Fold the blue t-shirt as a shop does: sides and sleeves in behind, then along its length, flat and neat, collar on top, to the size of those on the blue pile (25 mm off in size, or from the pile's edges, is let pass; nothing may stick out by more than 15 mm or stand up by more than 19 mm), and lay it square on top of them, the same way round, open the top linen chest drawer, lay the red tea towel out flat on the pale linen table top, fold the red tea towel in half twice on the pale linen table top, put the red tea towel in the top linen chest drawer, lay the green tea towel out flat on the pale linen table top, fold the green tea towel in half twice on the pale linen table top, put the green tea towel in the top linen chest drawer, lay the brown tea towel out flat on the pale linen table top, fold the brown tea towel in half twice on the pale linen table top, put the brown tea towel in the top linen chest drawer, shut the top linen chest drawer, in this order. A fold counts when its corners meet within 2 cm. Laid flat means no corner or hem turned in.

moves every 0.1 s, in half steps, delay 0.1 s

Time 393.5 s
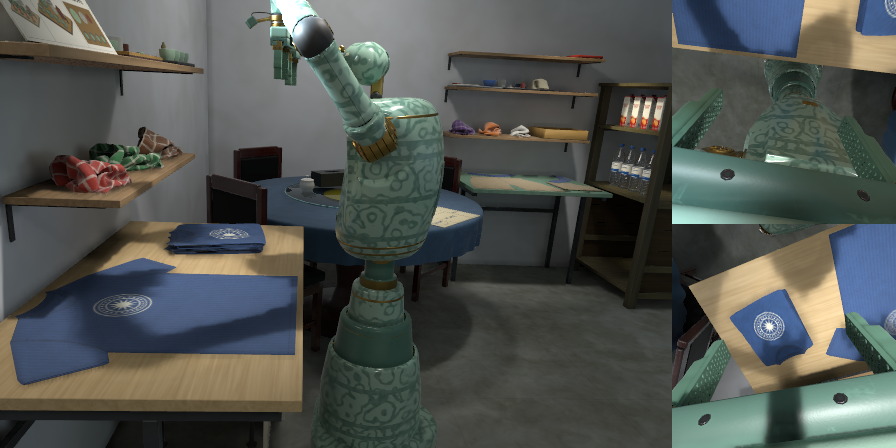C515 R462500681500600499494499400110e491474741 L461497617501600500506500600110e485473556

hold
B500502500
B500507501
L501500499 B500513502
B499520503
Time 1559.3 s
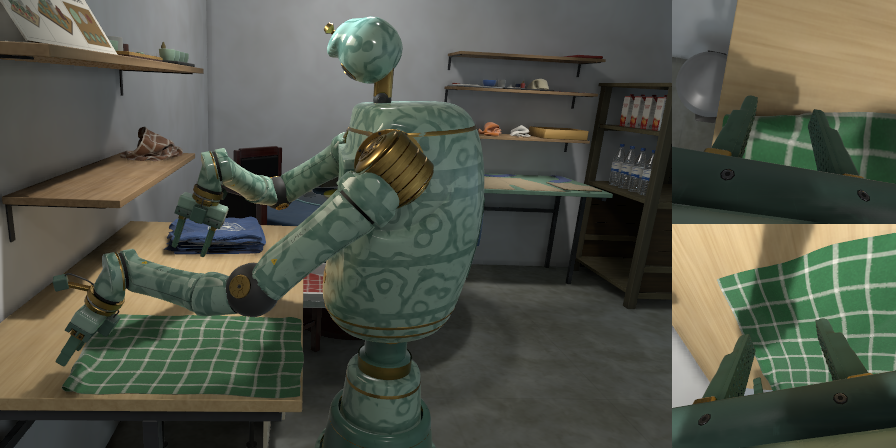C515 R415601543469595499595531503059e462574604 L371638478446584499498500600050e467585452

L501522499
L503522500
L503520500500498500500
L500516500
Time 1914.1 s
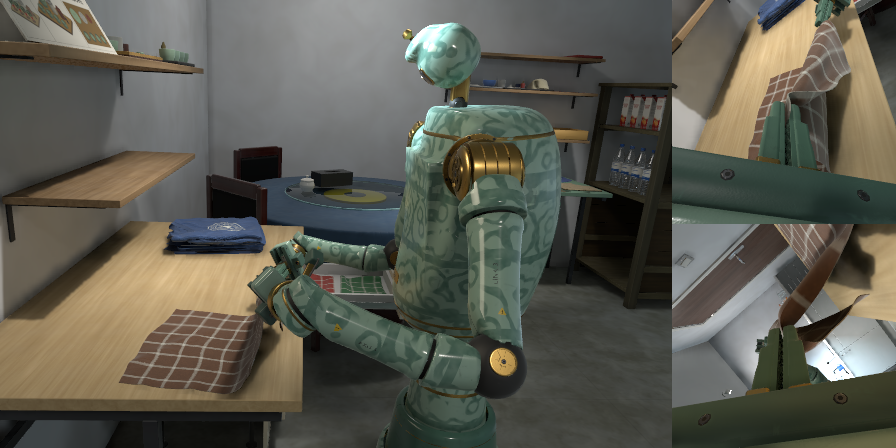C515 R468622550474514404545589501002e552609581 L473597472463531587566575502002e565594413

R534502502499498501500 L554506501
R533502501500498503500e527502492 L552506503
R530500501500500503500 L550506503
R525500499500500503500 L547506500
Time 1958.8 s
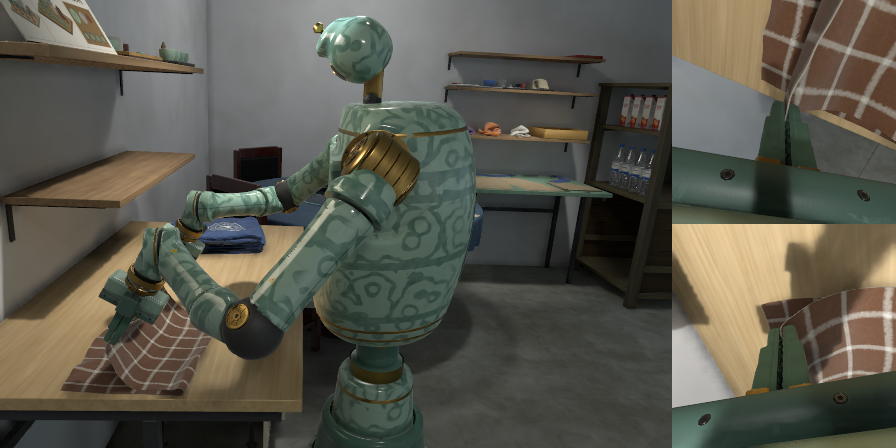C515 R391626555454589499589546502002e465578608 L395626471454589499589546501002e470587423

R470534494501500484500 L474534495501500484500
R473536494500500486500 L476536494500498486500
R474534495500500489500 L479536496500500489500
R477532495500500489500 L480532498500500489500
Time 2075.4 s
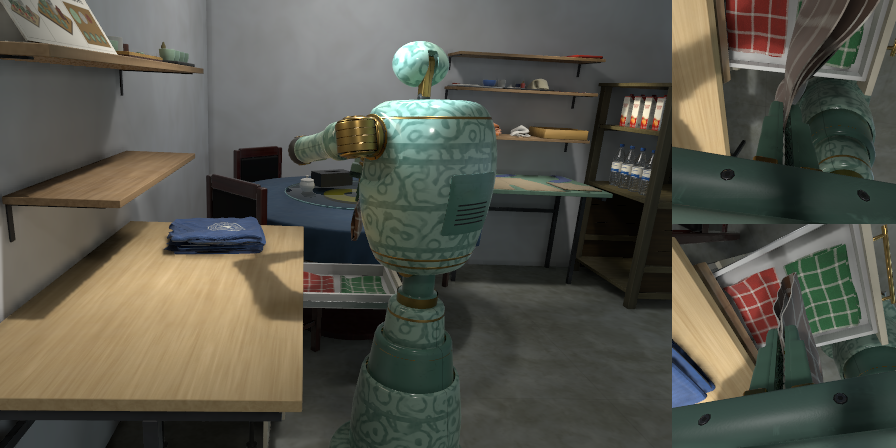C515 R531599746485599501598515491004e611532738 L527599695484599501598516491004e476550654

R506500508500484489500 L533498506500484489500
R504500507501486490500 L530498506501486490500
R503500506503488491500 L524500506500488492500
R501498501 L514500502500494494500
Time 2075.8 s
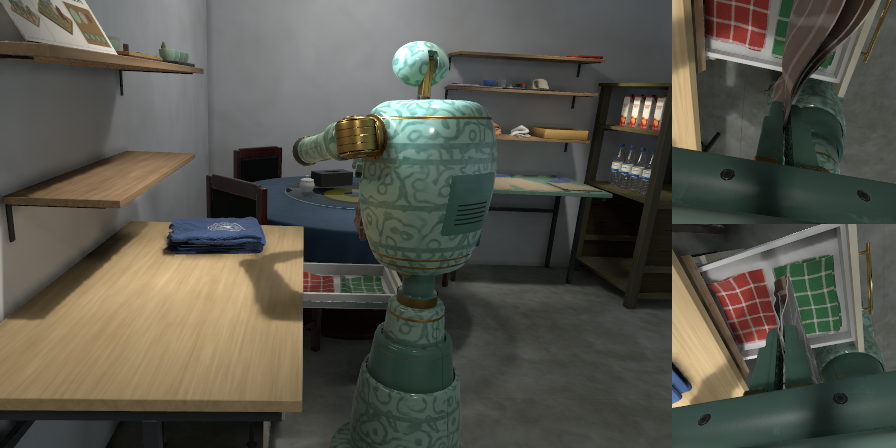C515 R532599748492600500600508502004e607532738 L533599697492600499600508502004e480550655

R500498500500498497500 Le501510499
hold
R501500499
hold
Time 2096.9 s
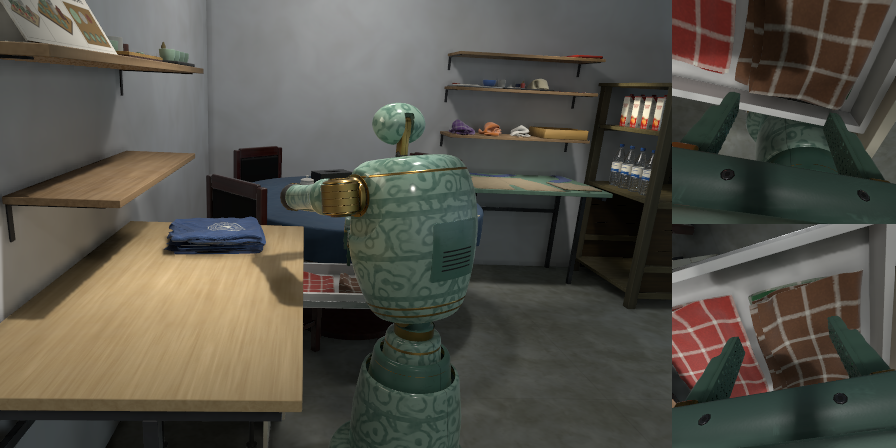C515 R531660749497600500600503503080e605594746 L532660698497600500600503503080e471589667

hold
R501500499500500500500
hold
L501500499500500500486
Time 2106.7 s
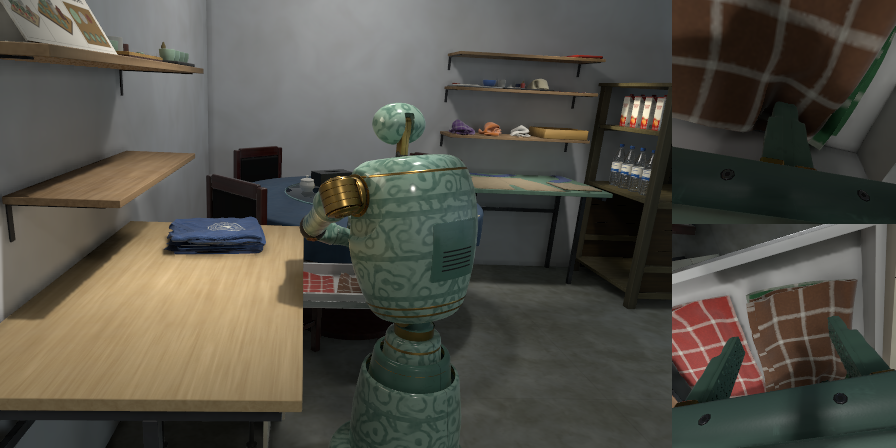C515 R532659749497600500600503503080e606594746 L543693695493600500600507503000e486614663

L504502501
L506502500
L507502501
L507502501
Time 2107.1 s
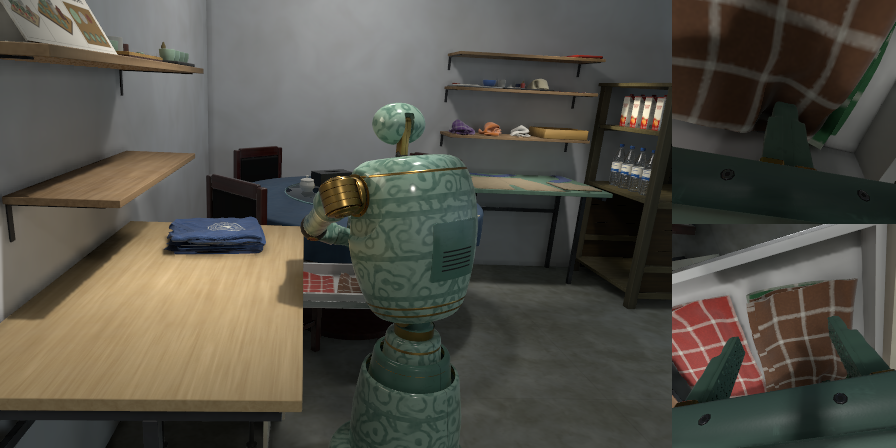C515 R532659749497600500600503503080e606594746 L543693695493600500600507503000e487614663

L507502501
L507502501
L509502503
L510502501
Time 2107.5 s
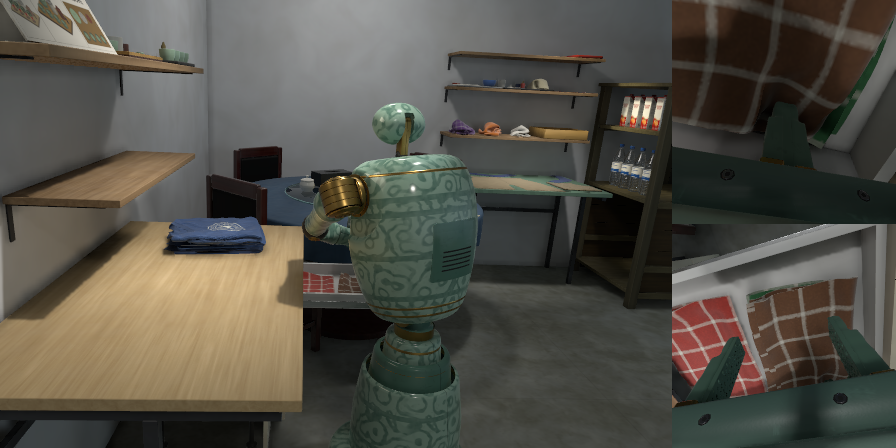C515 R532659749497600500600503503080e606594746 L545693696493600500600507503000e488614663

hold
L506502500
hold
hold
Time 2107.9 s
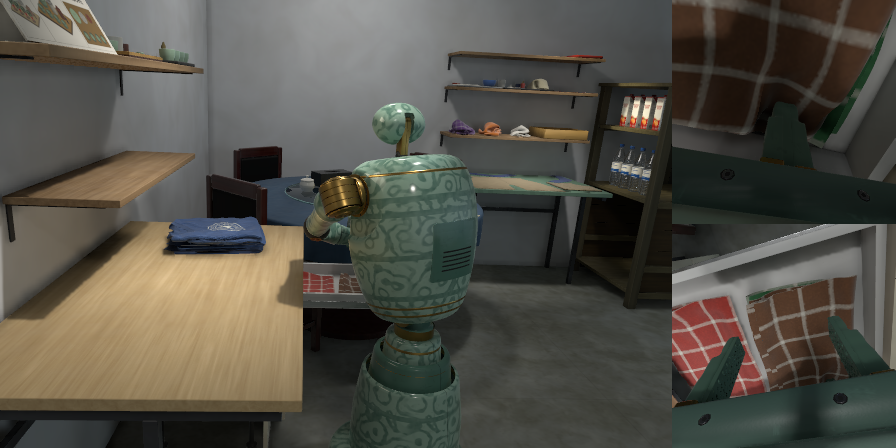C515 R532659749497600500600503503080e606594746 L545693696493600500600507503000e489614664

L501502499
hold
L501492499
L501480499
L501472499
L501470499
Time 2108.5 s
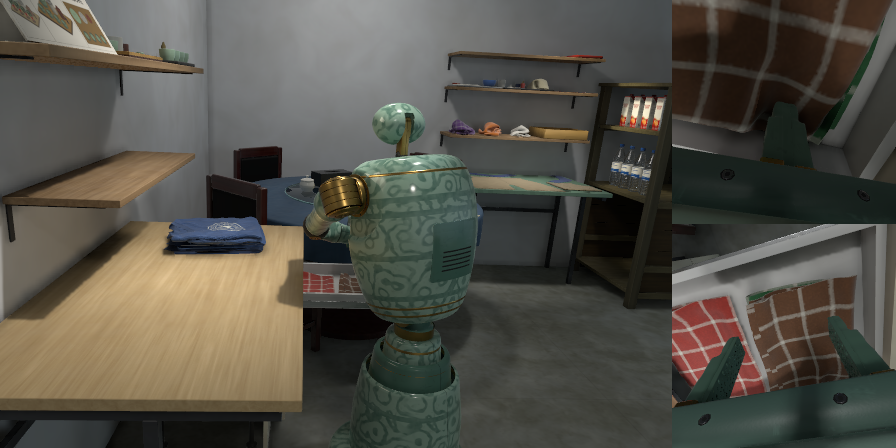C515 R532659749497600500600503503080e606594746 L546689696493600500600507503000e488613664

L501470499
L500468500500500500510
L499468501500500500507
L496466502499500499509
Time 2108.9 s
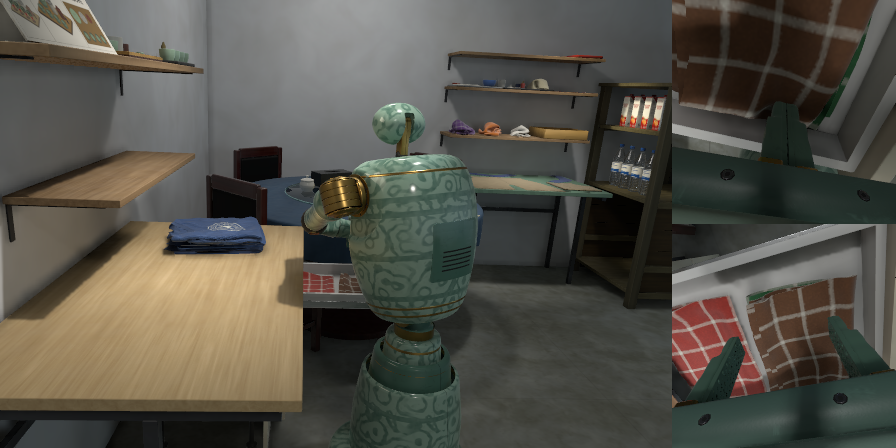C515 R532659749497600500600503503080e606594746 L546683696493600500600507503009e486609666

L492464506
L489464509500500497504
L486464512
L481462515501500499504
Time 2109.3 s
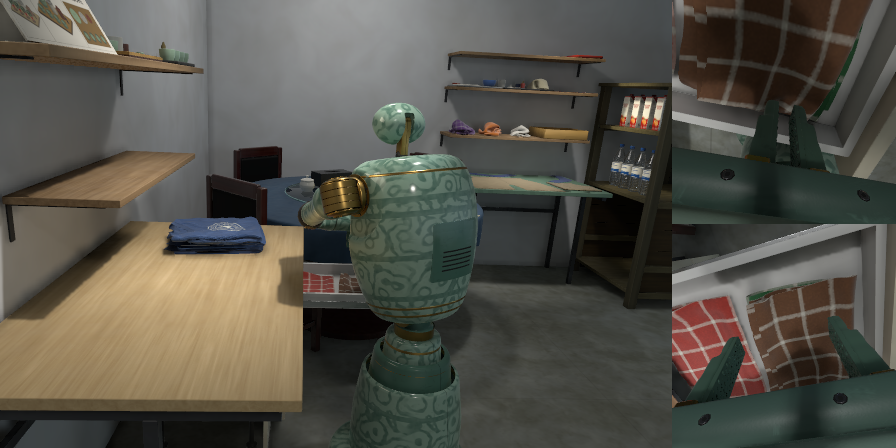C515 R532659749497600500600503503080e606594746 L543675698495600500600505503012e483604667

L478462518
L475460520499500499504
L474458522
L474460522500500497500
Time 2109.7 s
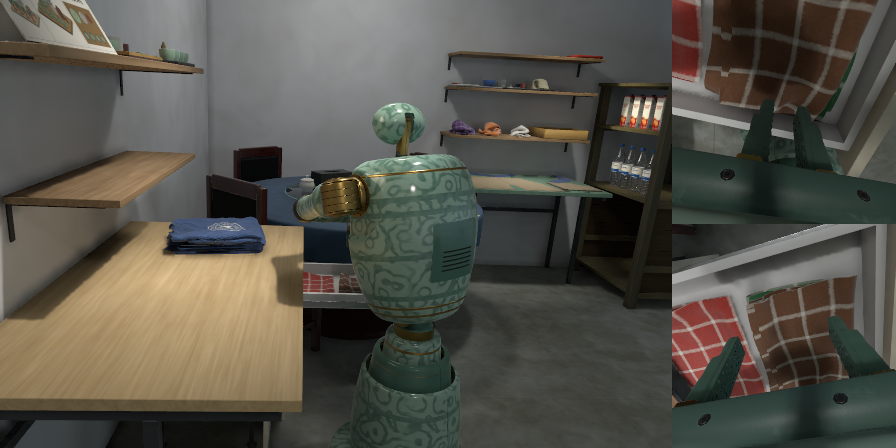C515 R532659749497600500600503503080e606594746 L538667702495600500600505503020e478599668

L483474515
hold
hold
hold
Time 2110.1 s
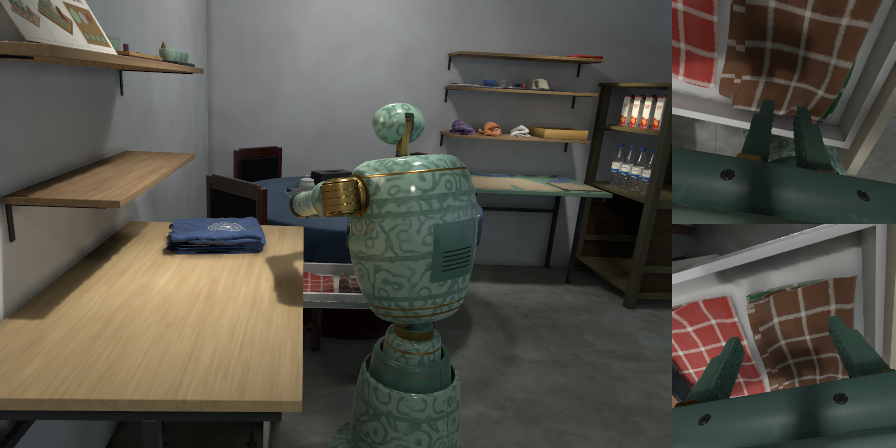C515 R532659749497600500600503503080e606594746 L536664704497600500600503503020e476597667

L507506493500500503496
L514510485500500503492
L518512484
L518512484499500501497
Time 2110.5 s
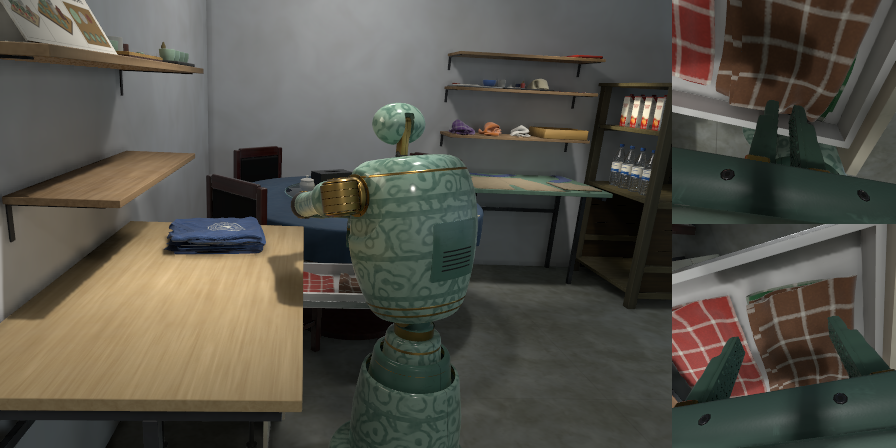C515 R532659749497600500600503503080e606594746 L538665702495600500600505503012e478597668

L518512484500500503500
L518514484
L518514484
L517512485499500501492
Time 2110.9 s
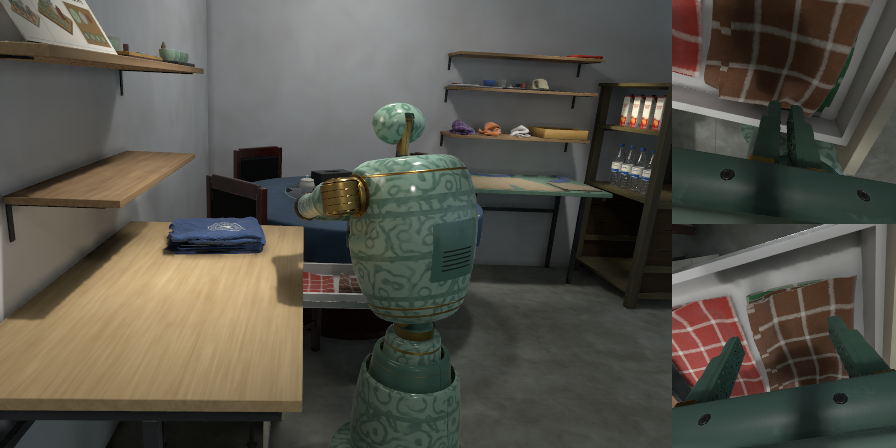C515 R532659749497600500600503503080e606594746 L542669699494600500600506503008e481599668

L518512484500500503500
L515512484
L510506490
hold
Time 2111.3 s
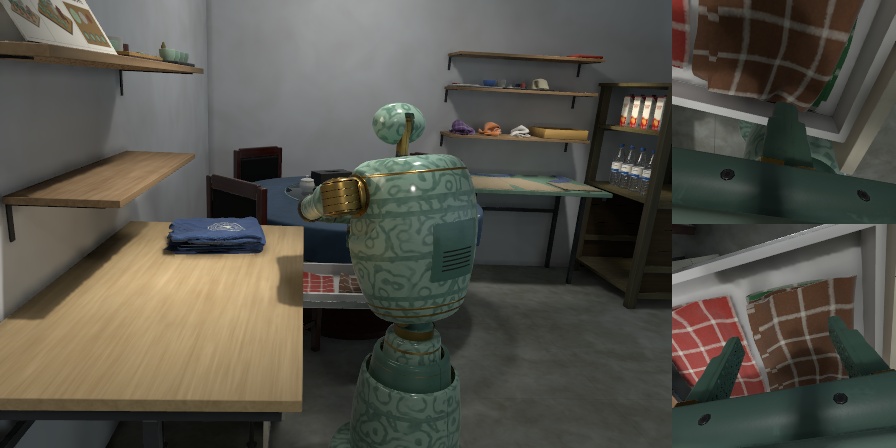C515 R532659749497600500600503503080e606594746 L545671696493600500600507504000e484600669

hold
hold
L500520497
L498540496
L497548494
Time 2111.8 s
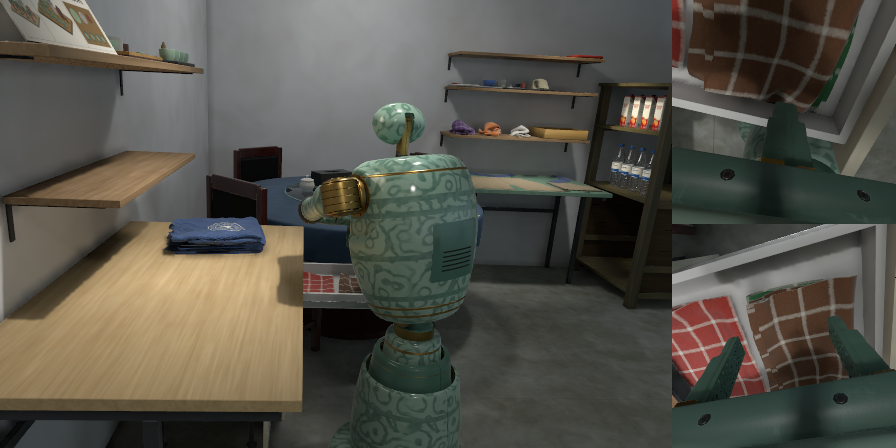C515 R532659749497600500600503503080e606594746 L545675696493600500600507503000e484603668

L498546496
L500548494
L500544494
L498534496
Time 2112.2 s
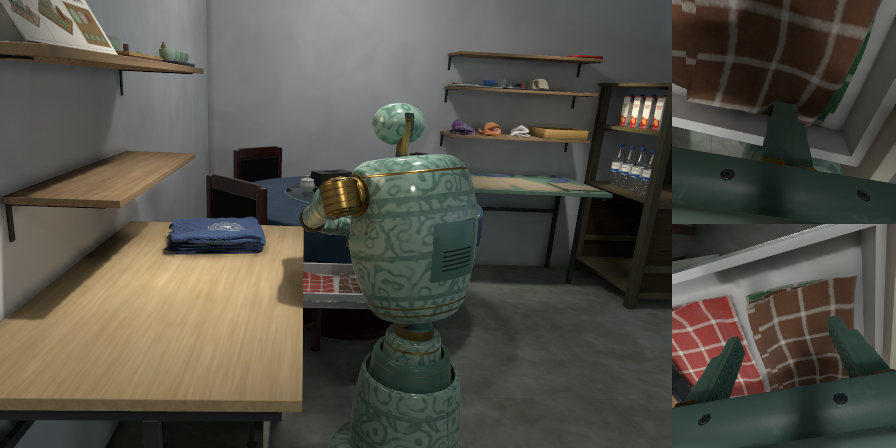C515 R532659749497600500600503503080e606594746 L544685695493600500600507503000e486609666

L497522497
L497514500
L499514499
L499514499
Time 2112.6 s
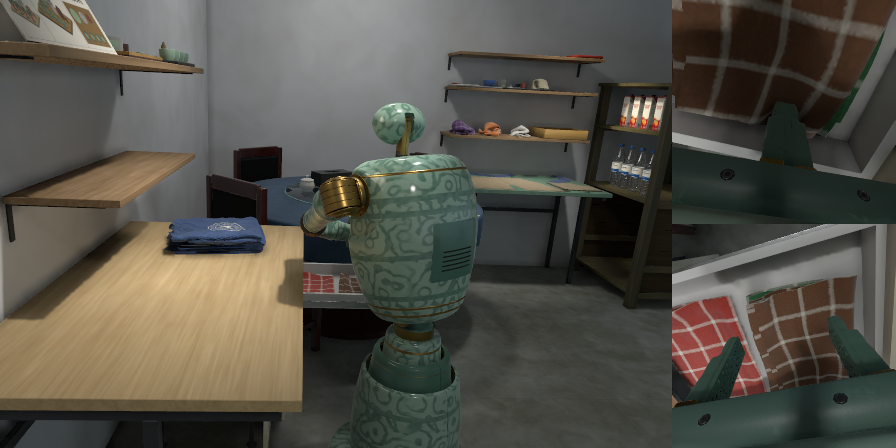C515 R532659749497600500600503503080e606594746 L544689695493600500600507503000e486612664

L499514499
L493508499
L489502497
L484500499
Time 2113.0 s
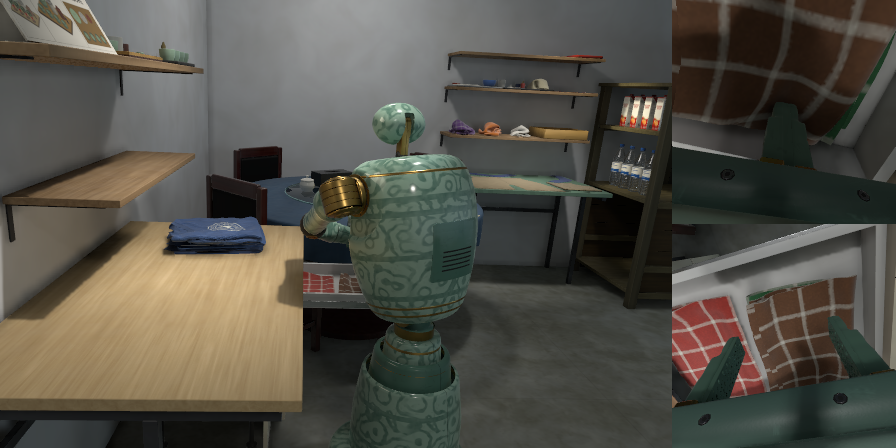C515 R532659749497600500600503503080e606594746 L542691694493600500600507503000e485613663

L484500499
L484498499
L484498499
L484500499
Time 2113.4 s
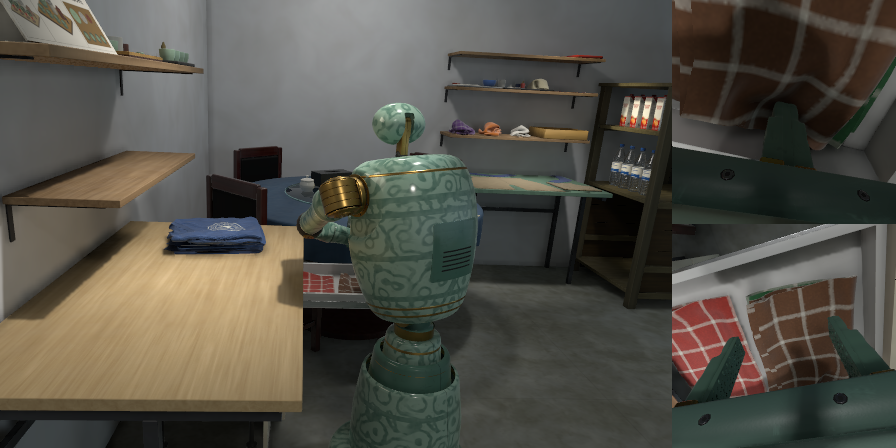C515 R532659749497600500600503503080e606594746 L539691694493600500600507503000e483612663

L484500499
L484498499
L484498499
L484500499
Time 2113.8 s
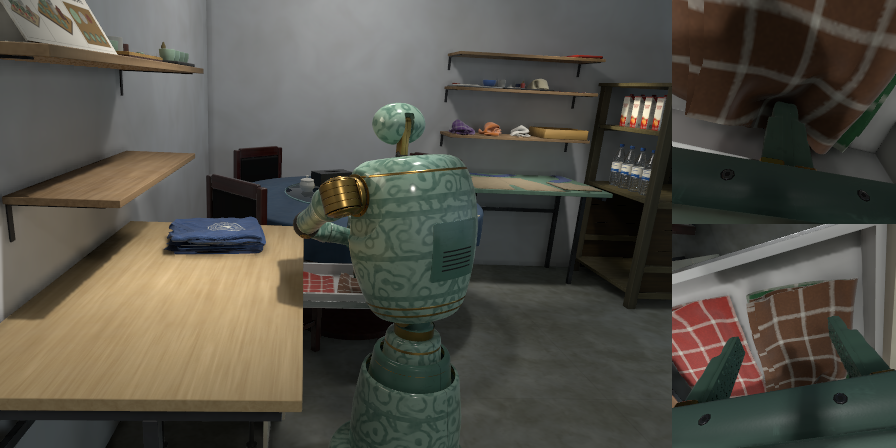C515 R532659749497600500600503503080e606594746 L536691694493600500600507503000e480612662

L486500498
L487500499
L484500499
L484500499
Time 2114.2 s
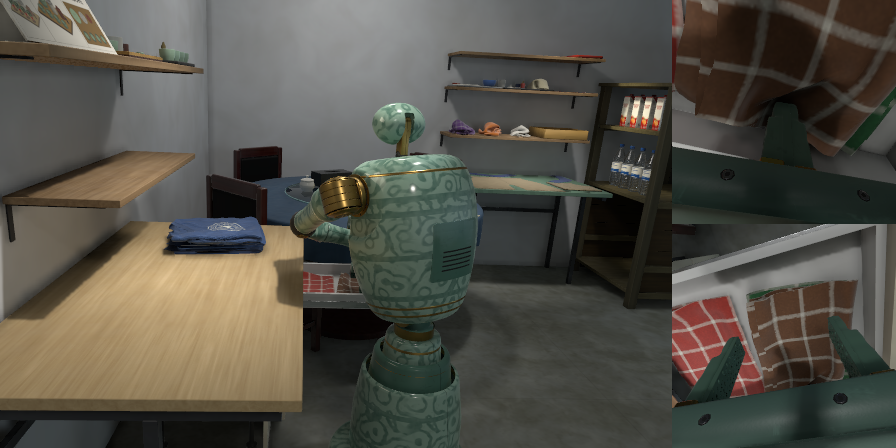C515 R532659749497600500600503503080e606594746 L533691694493600500600507503000e477612661

L484500499
L484500499
L484498499
L486498498
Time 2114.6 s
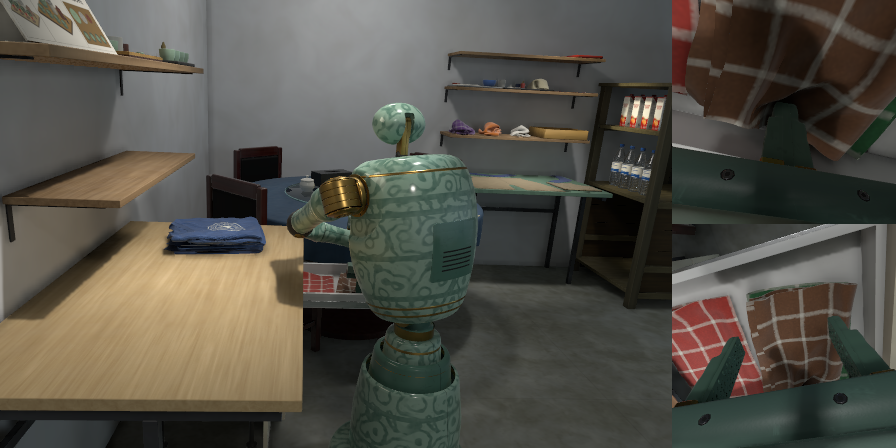C515 R532659749497600500600503503080e606594746 L529691694493600500600507503000e475611660

L486500498
hold
hold
hold
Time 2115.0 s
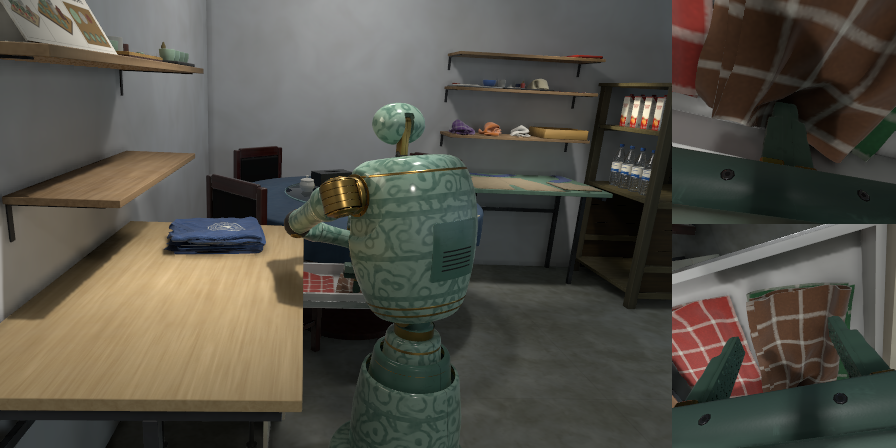C515 R532659749497600500600503503080e606594746 L528692694493600500600507503000e473611659

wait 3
L504498498
L508498500
L511500500
L511500500
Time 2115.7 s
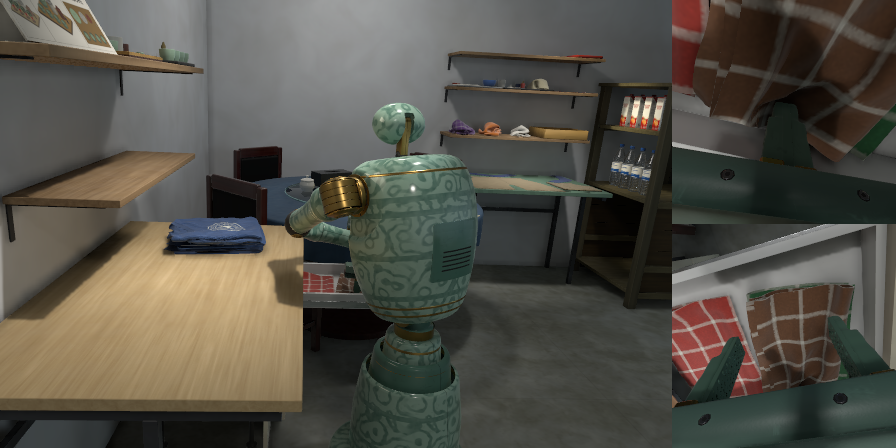C515 R532659749497600500600503503080e606594746 L529691694493600500600507503000e474611660

L513500501
L513500501
L511500500
L511498500
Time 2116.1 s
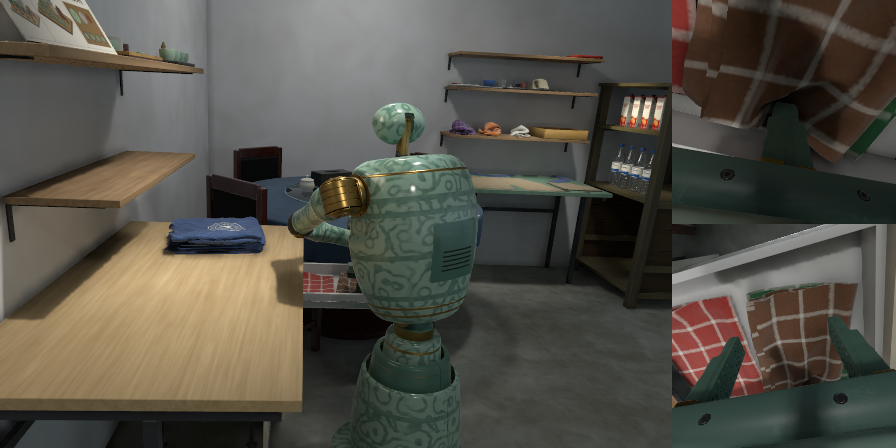C515 R532659749497600500600503503080e606594746 L531692694493600500600507503000e476612660

L511498500
L511500500
L511500500
L511500500
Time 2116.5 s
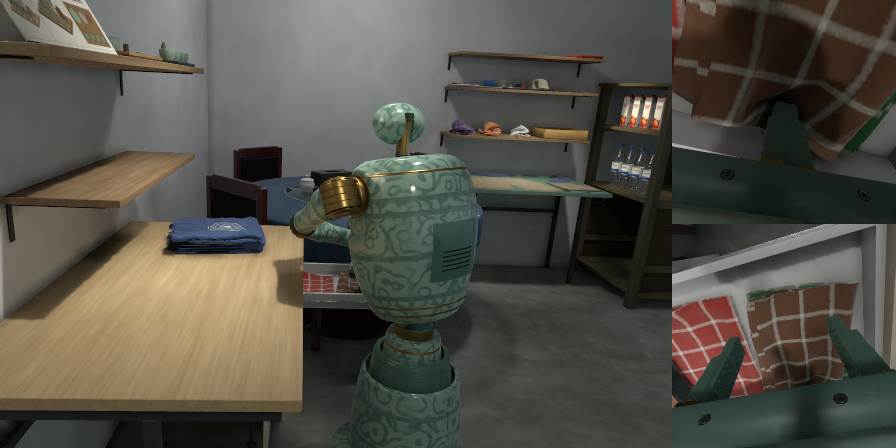C515 R532659749497600500600503503080e606594746 L533692694493600500600507503000e478612661

L511498500
L510498501
hold
L503500500
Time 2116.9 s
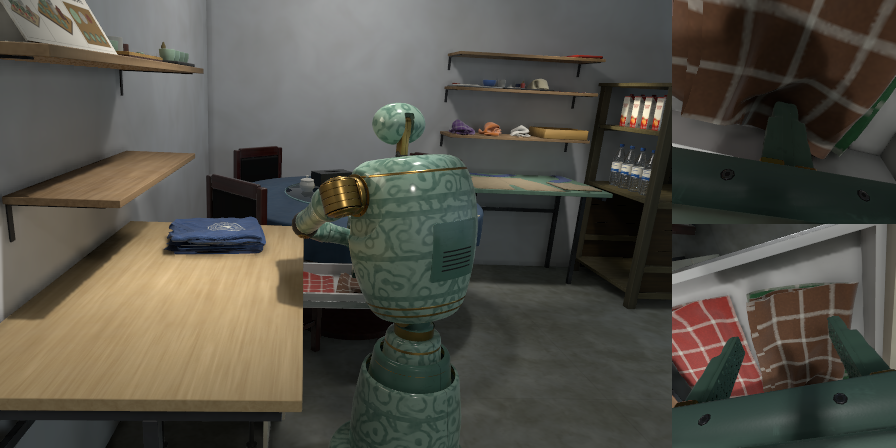C515 R532659749497600500600503503080e606594746 L535691695493600500600507503000e480612662

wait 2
L503498500
L508498500
L510500501
L510500501
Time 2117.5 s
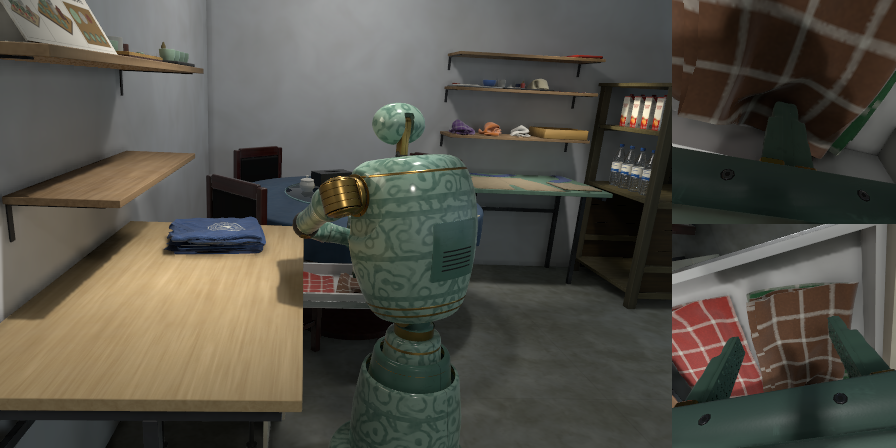C515 R532659749497600500600503503080e606594746 L537691695493600500600507503000e481612662

L508500500
L508498500
L506498500
hold
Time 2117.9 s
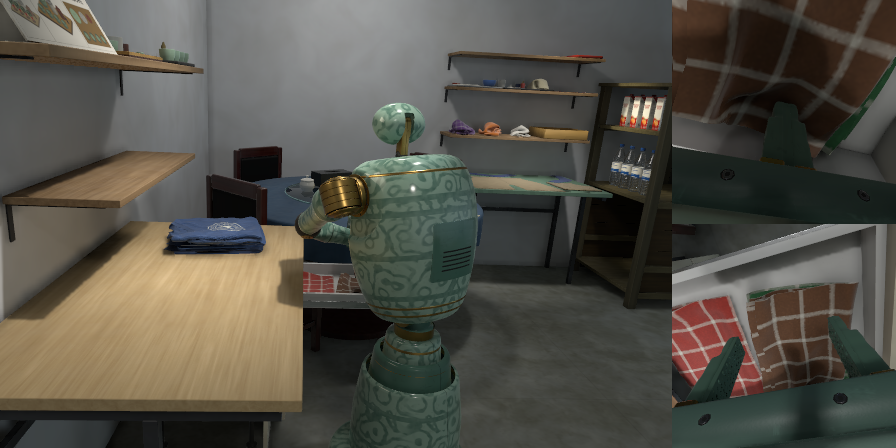C515 R532659749497600500600503503080e606594746 L538692695493600500600507503000e482613662

hold
L501502499
L501504499
L500504500
L500504500
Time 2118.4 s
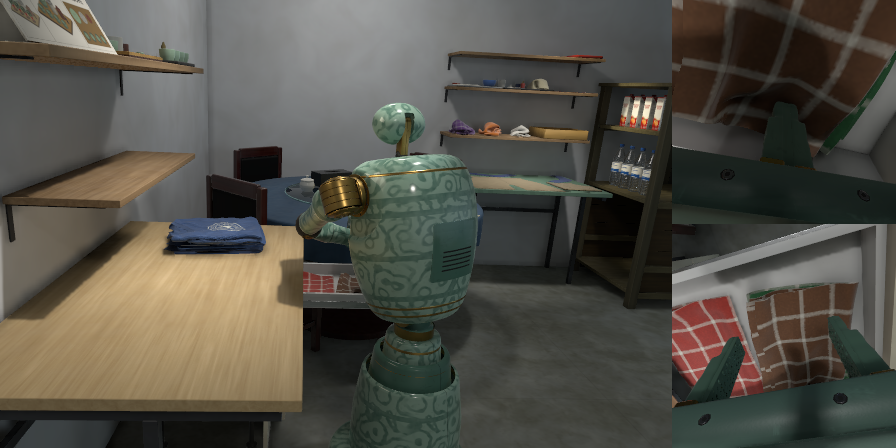C515 R532659749497600500600503503080e606594746 L538692695493600500600507503000e483613662

L500504500
L501504499
L501504499
hold
